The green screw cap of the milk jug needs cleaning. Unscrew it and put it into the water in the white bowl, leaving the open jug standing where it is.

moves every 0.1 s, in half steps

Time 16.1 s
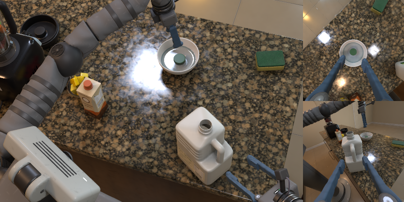C559 R537807379445542572580500561060e546785253 L495816501517598506531500405056e418770449

hold
hold
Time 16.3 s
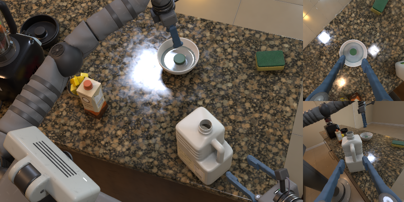C559 R537807379445542572580500561060e546785253 L495816501517598506531500405056e418770449

done
